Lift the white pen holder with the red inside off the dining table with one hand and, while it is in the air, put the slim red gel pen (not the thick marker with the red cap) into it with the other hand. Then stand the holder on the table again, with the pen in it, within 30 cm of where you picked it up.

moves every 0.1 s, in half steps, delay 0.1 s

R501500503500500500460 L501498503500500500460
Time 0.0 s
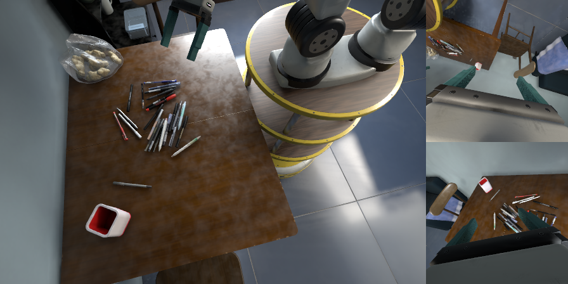C567 R469617370459565437428519567110e550509383 L633599271426563477533505406110e662517363

R490506501502496501460 L488502505497504501460
R477516501503488502460 L467508509494508499460
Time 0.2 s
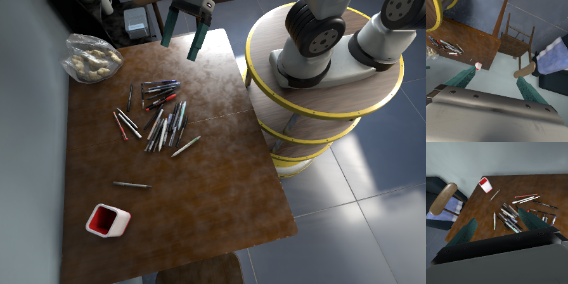C567 R468617370459566437428519566102e548509383 L632599271425563477532504405110e662517363

R455530498507480504460 L438514513488514498500
R433544497510472508465 L413518516483520497460
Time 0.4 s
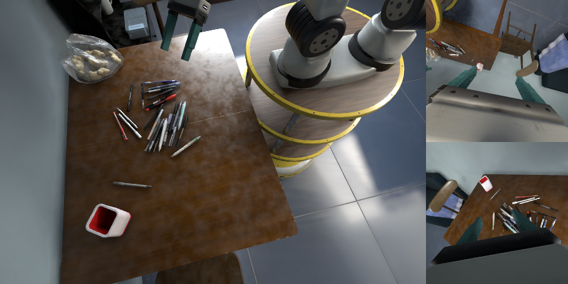C567 R463621369463567436423516561061e539511380 L625601272425562479527500404083e661517363

R421550497510468508500 L400522520480524498463
R417548497510468508500 L397524521479526497500
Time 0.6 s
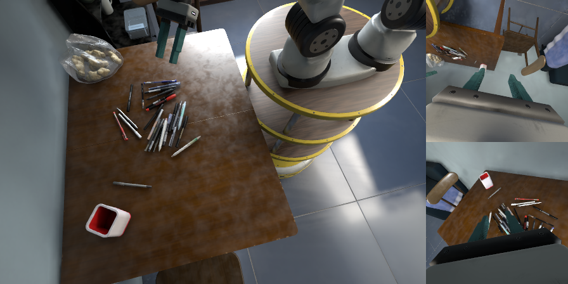C567 R455626369469568434415512552045e524517376 L614604274424562481518493402046e659517362

R416546499511466509500 L399522522479526497500
R416546499511466509500 L402520521480526498500
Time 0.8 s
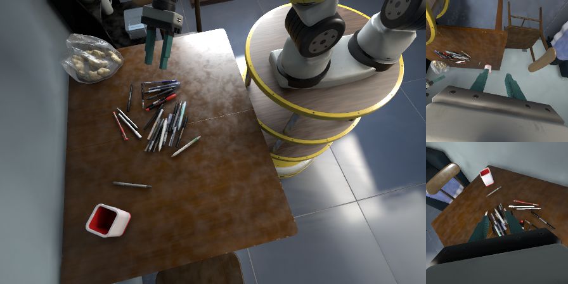C567 R445631368476571433409507540045e511524373 L603606276423561484508484402046e657517361

R415546501511468509500 L402520521479524500500
R415546501510468510500 L401520523478524499500
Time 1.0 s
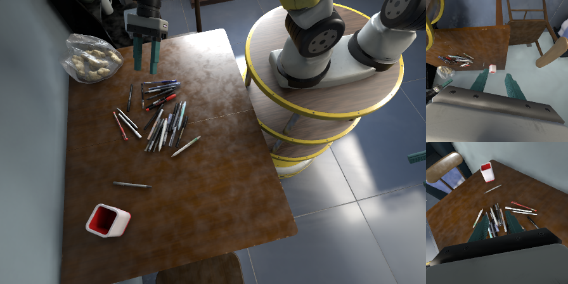C567 R436637368483573434404503528045e501532372 L591609278422561487499477403046e654517358

R415546501510468510500 L401520523479526497500
R417548502511468509500 L400520520480526498500
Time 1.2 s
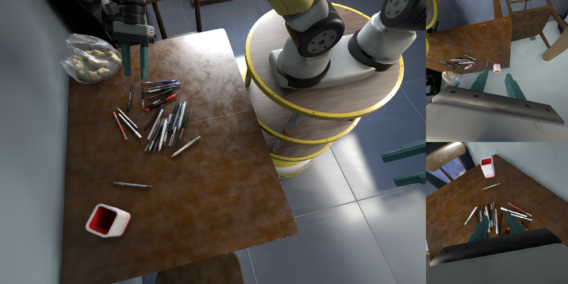C567 R426642367489575435401499515045e492540371 L580611280421561490489469406046e652518356

R419548501511468509500 L400520520480524498500
R422550500511468509500 L401520523480524498500
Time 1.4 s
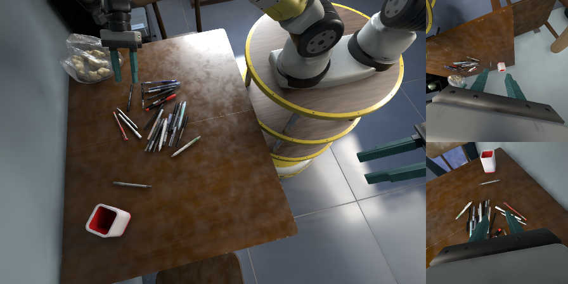C567 R417648367496578437400496502045e485550371 L569614281421561493479462410046e648520352

R427552500510468510500 L401520523479524500500
R430554498510468510500 L402522521479524500500
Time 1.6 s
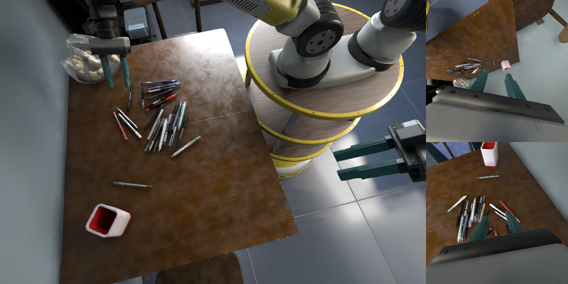C567 R409654367501580440401493489045e478560372 L557616284421561496471456415046e645521348

R437556497510468510500 L402522519479524497500
R445560497513468510500 L402522521479526497500
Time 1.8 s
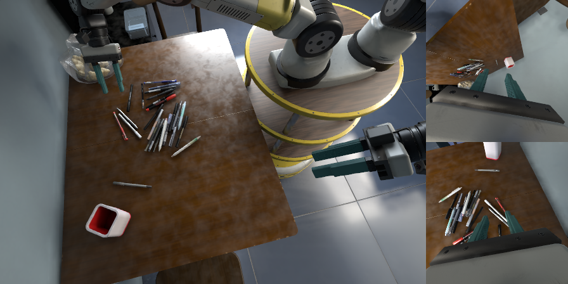C567 R402661366506583444403491476045e473571374 L546619285421561498463450422046e640524344

R450564495513468510500 L403524522480526498500
R458566493510468510500 L406524521480524498500
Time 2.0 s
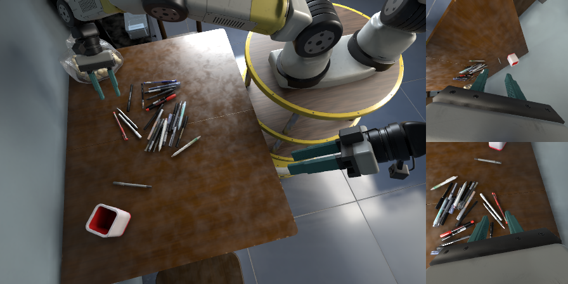C567 R396668365510586449407490464045e469583376 L535622287422562502454445430046e634527340

R471556495507474508500 L421520518482518499500
R484538496506482506500 L448512512488512500500e460518485
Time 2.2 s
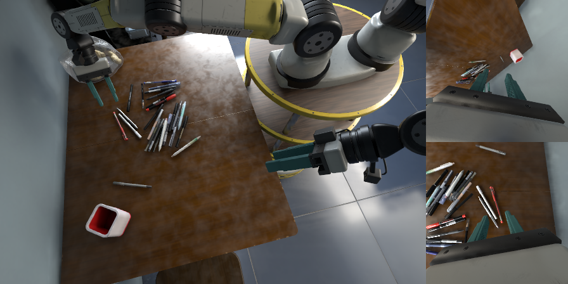C567 R392675364513587453412488453045e467594378 L525625289422563504449440438046e629530337

R495518497503490504500 L475506509493508501500
R500504500
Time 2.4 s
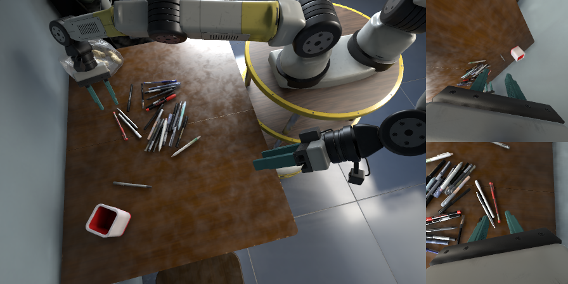C567 R391677364514588455415488449045e467598379 L522625290423563504447439442046e626531337

hold
hold
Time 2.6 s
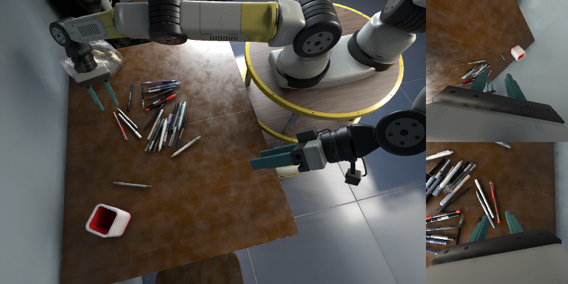C567 R391678364514588455415488449045e467598379 L522625290422563504447439442046e626531337

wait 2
R503498504
R503496504 L503498504
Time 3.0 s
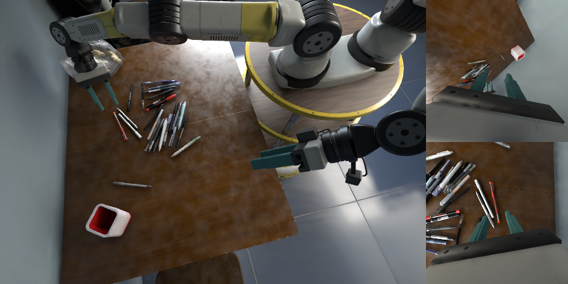C567 R391677364514588455415488450045e467598380 L522626290422563504447439442046e626531337

hold
hold
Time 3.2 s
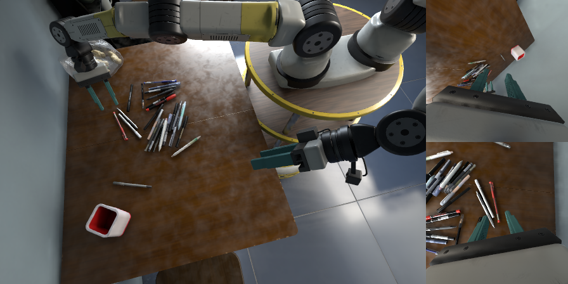C567 R391677364514588455415488450045e467598380 L522625290422563504447439442046e626531337

R504502500500500500472
R509514489
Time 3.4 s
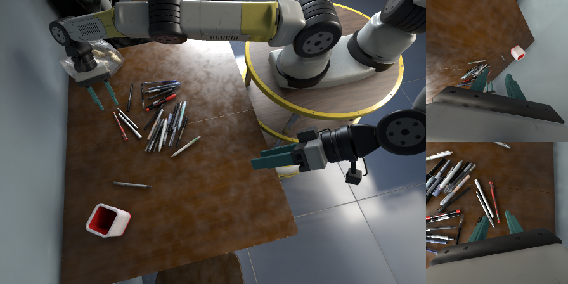C567 R392678364514588455415488450045e467598379 L522625290422563504447439442046e626531337

R513528477
R515540469
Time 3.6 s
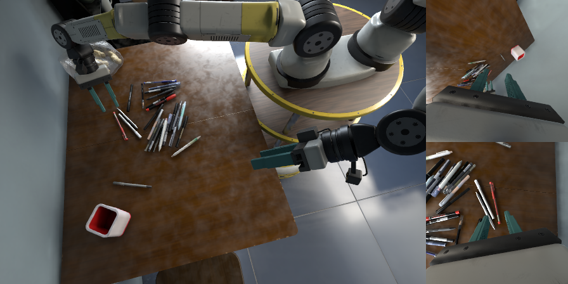C567 R393681361514588455415488450019e467597377 L522625290422563504447439442046e626531337

R516544468502498501500
R512538475
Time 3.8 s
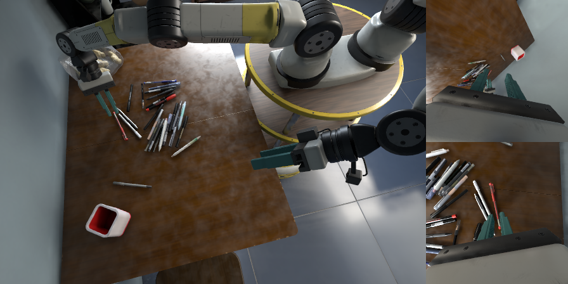C567 R394686358514588455415488449017e467597373 L522625290422563504447439442046e626531337

R507530483500500500500
R505520491
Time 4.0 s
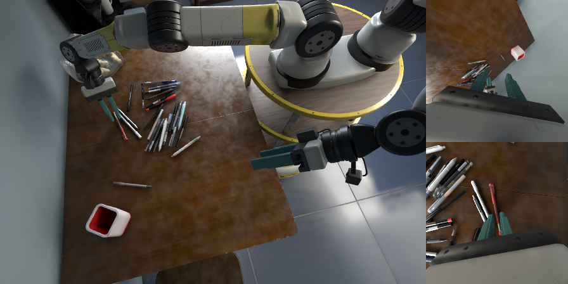C567 R395689356514589456415488449017e467599372 L522625290422563504447439442046e626531337

R506516494500500500483
R507518495
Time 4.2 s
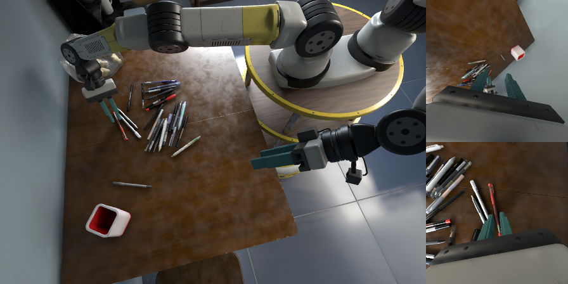C567 R394689355513589456415487449016e467599372 L522625290422563504447439442046e626531337

hold
hold
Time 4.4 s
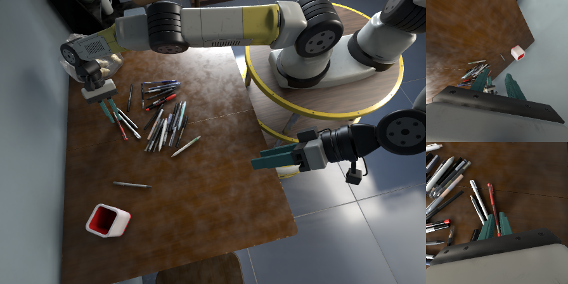C567 R395689355514589456415488449003e467599372 L522625290422563504447439442046e626531337

hold
L501498503
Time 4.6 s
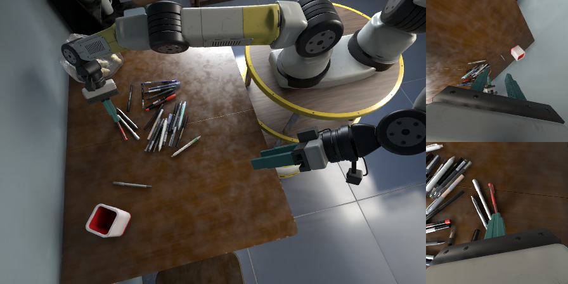C567 R395689355514589456415488449000e467599372 L522625290422563504447439442046e626531337

hold
hold
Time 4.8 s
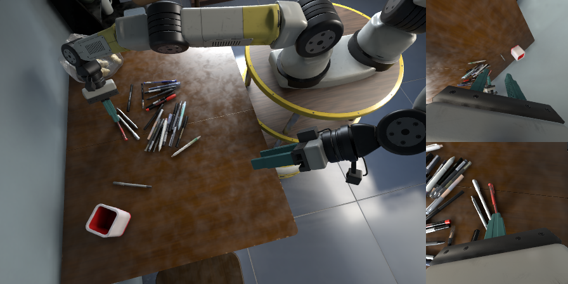C567 R395689355513589456415487449000e467599372 L522625290422563504447439442046e626531337

R506514497
hold
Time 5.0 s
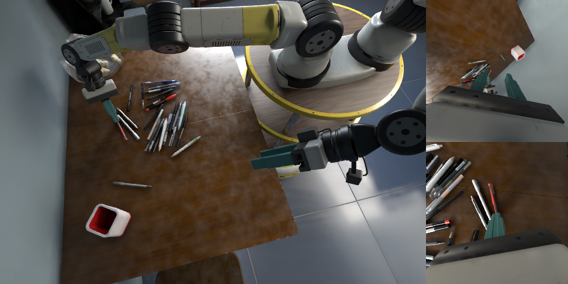C567 R395689355513589456415487449000e467599372 L522625290422563504447439442046e626531337

hold
hold
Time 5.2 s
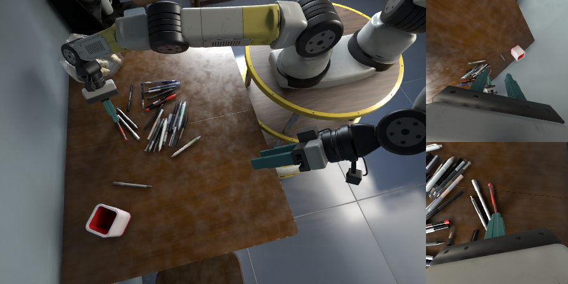C567 R395689355513589456415487449000e467599371 L522625290422563504447439442046e626531337

hold
R504500500
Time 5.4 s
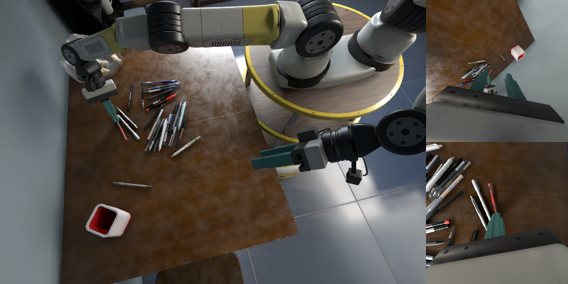C567 R395689355513589456415487449000e467599371 L522625290422563504447439442046e626531337

R505486498
R512480482
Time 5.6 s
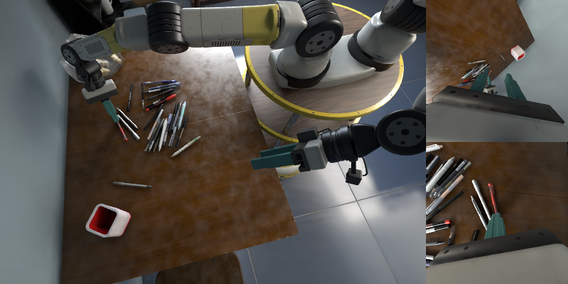C567 R395689355514589456415488449000e467598371 L522625290423563504447439442046e626531337

R522482464500498500519
R527490456
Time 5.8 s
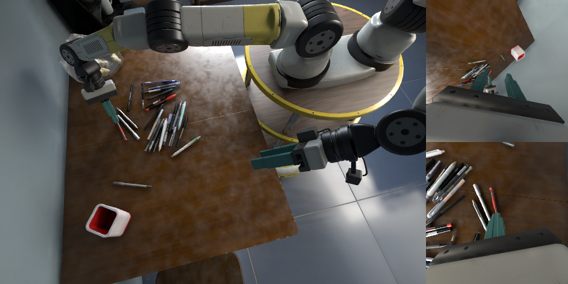C567 R397687351514589456415488448000e468593367 L522625290422563504447439442046e626531337

R526496457
R516498475
